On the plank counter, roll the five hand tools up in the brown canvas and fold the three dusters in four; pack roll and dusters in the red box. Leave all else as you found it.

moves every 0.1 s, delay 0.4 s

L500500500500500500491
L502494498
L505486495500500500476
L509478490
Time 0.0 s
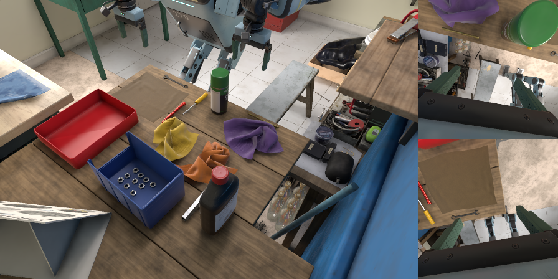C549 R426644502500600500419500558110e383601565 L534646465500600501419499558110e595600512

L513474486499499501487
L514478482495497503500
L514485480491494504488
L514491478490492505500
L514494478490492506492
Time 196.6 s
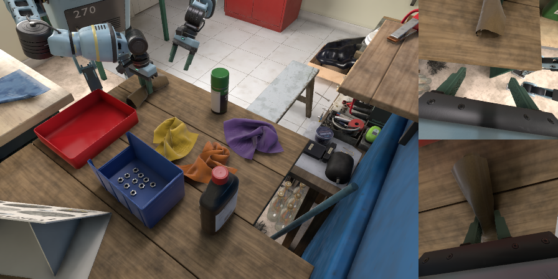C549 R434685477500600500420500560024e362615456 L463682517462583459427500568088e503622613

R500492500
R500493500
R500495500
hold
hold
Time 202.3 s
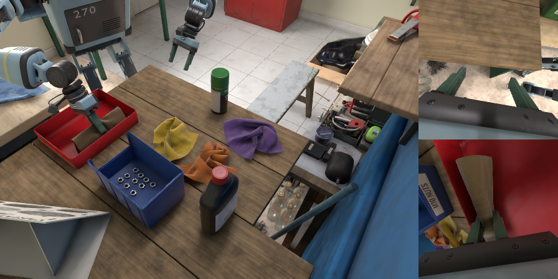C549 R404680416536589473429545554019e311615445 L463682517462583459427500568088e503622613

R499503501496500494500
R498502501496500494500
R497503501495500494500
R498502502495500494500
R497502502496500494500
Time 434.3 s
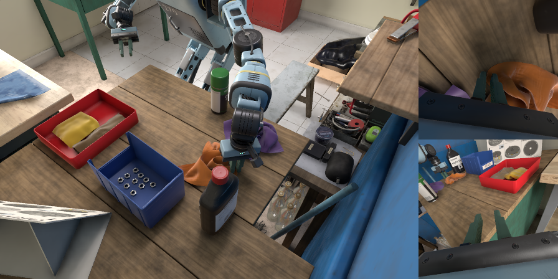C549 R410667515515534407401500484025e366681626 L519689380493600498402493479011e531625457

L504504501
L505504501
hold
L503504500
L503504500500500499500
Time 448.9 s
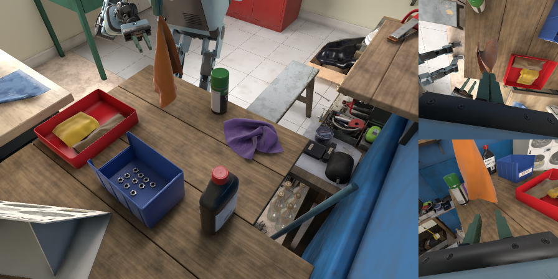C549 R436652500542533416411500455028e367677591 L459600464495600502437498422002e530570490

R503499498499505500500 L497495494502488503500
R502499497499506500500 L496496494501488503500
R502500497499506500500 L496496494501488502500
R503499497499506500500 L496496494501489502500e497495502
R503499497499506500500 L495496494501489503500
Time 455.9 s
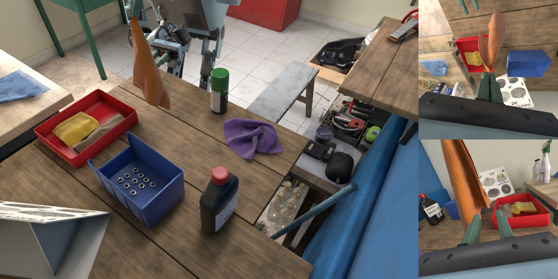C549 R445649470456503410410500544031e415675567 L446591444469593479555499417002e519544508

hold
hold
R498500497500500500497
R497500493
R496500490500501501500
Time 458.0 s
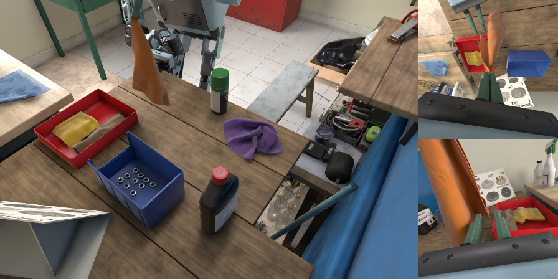C549 R437649453454500411411499546025e413668558 L446591444469593479555499417002e519544508

hold
hold
hold
hold
hold
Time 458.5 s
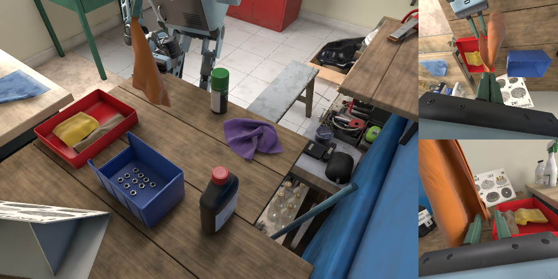C549 R436649450454500411411500546025e413666556 L446591444469593479555499417002e519544508

hold
hold
hold
hold
hold
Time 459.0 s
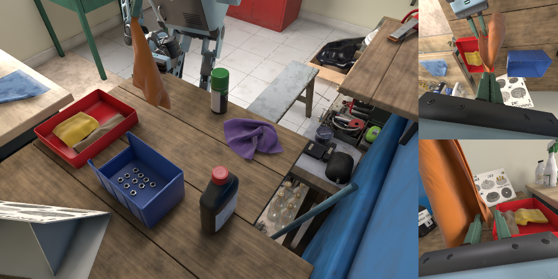C549 R436649450454500411411500546025e413666556 L446591444469593479555499417002e519544508

hold
hold
hold
R499500500500500500490
R499500499500500500484
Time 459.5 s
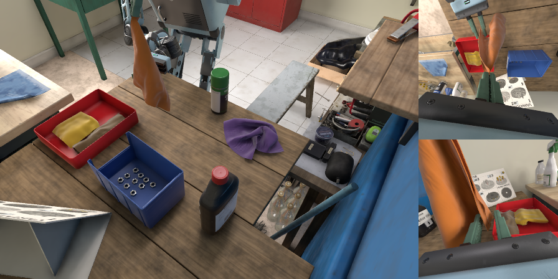C549 R436649450454500411411500546025e413666556 L446591444469593479555499417002e519544508

R499500499
R499500499
R499500499500500500495
R499500499
hold
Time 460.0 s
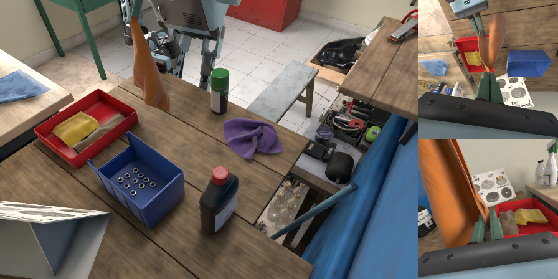C549 R435649450454500411411500546008e413666556 L446591444469593479555499417002e519544508

hold
hold
hold
hold
hold
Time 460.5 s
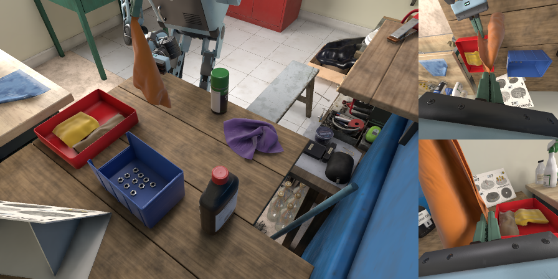C549 R435649449454500411411500546003e413666556 L446591444469593479555499417002e519544508

hold
R500500500500500500510
R500500500500500500504
R500500499500500500489
hold
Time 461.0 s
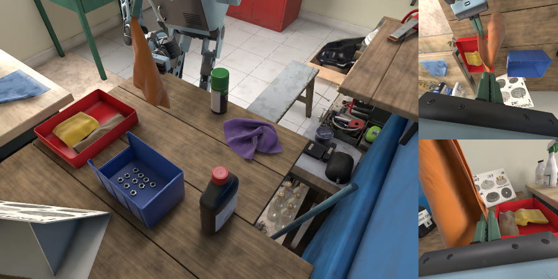C549 R435649449454500411411500546003e413666556 L446591444469593479555499417002e519544508

hold
hold
hold
hold
hold
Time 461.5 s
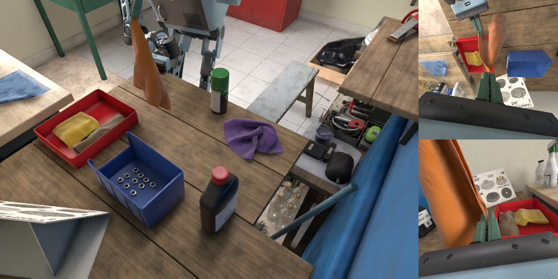C549 R435649449454500411411500546002e413666556 L446591444469593479555499417002e519544508

hold
hold
hold
hold
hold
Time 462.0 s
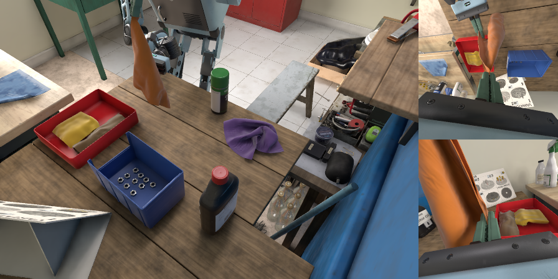C549 R435649449454500411411500546002e413666556 L446591444469593479555499417002e519544508

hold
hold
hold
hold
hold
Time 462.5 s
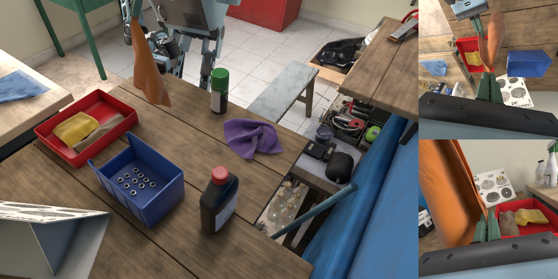C549 R435649449454500411411500546002e413666556 L446591444469593479555499417002e519544508

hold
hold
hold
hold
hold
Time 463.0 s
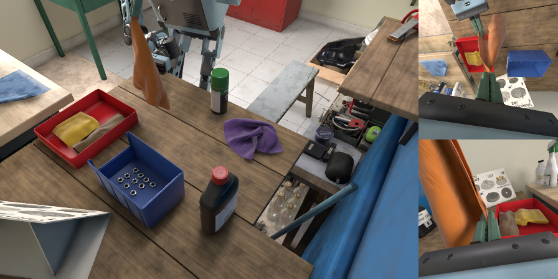C549 R435649449454500411411500546002e413666556 L446591444469593479555499417002e519544508

R499500501
R497500505502498501500 L501501502500502500500
R494499509505496501500 L501503504500504499500
R491499514508494502500 L502505506500506499500e508504496
R490498517510493502500 L502506508500507498500e510506494
R490499518510493502500 L503506508500508498500e510506494
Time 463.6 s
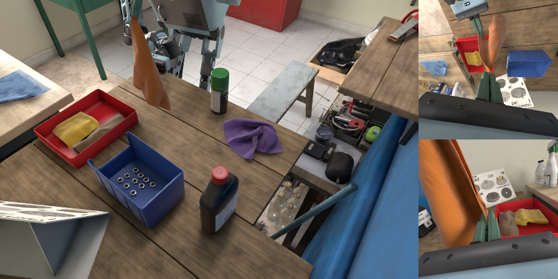C549 R435649449454501411411499546002e413666556 L446591444469593479555499416002e519544508

R490498518510493502500 L503505508500508498500e509504496
R489499518510493503500 L503506508500508498500e508505496
R489497518510492503500 L503507508500508498500e508505495
R490497518511492503500 L503507508501509498500e508506495
R491496517511493502500 L503506508500509498500e507506495
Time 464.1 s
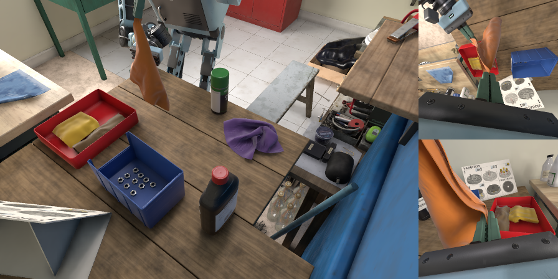C549 R430648458465514408407490534002e405671561 L448594447469594483544498410002e523546506

R491497516510493502500 L503507508500508498500e507506495
R491495516510492502500 L503506508500508498500e507506495
R491495517511492503500 L503506508500508498500e506506495
R492495517511492503500 L503507508500508498500e506507495
R493494517510492503500 L503506508500509498500e506507495
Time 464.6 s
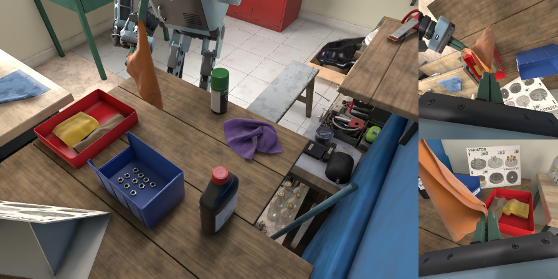C549 R425647467477531408404480518002e395673565 L449598452471595487529496404002e528549504

R493493517510493502500 L503506508500509498500e505507495
R493494516511493502500 L503507508500508498500e505507495
R493494515511493503500 L502506508500508498500e505507495
R494493514511492503500 L503506508500508498500e504507495
R495493515511492502500 L503506508500508498500e504508495
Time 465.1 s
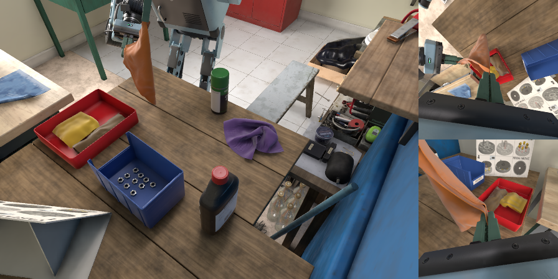C549 R420644477488547412403474499002e387671564 L451601456473596492514496401002e531552501

R495492515511492502500 L503507508500509498500e504508495
R495491514510493502500 L503506508500509498500e503507495
R496491513510493503500e490484487 L503506508500508498500e503507495
R497491513510492503500e465468485 L502507508500508498500e503508495
R497491513511492502500e453458486 L502507508500508498500
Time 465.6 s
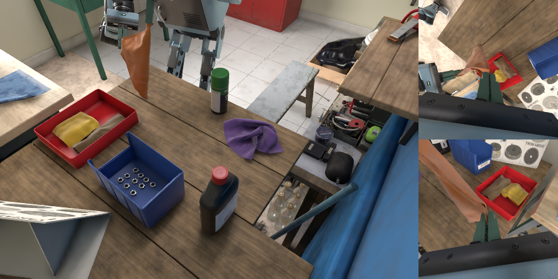C549 R417640485498563423406472480002e383667560 L452605460475597496499495400002e534556499

R496491514512492502500e458457489 L502506508500508498500
R498491513511492502500e469461492 L503506508500508498500
R499490512511492502500e475463493 L504506508500509498500
R499491512511493502500e480466494 L503507509500509498500
R498490512511493502500e484468495 L503507508501508497500
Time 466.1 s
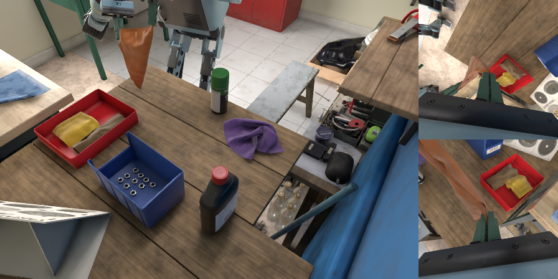C549 R415635492504577436412473462002e371653553 L453608465479598499483495402002e536560497

R499489512511492502500e487470496 L503506508500508497500
R500489512511492502500e491470496 L502506508500508498500
R502490511511492502500e494472495 L502506508500508498500
R502490509510492502500e496473495 L503507508500508498500
R503490509510492503500e497473495 L503507508500509498500
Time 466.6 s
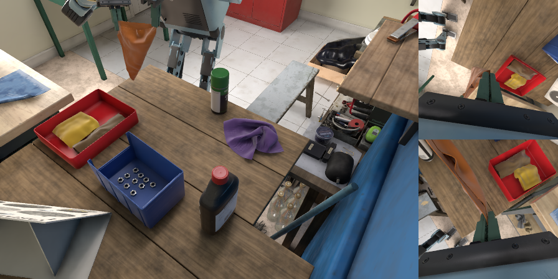C549 R414630499508588453419479445002e358634549 L455612469483599503468497405002e537561496

R503489509510492503500e499473496 L503506508500509498500e503507497
R504490508511492502500e500474496 L503506508500508498500e502510494
R504490507511493502500e501475496 L503506508500508498500e502509495
R504490507509493502500e503477496 L503506507500507498500
R503492507508494502500e503481497 L502505506500506499500
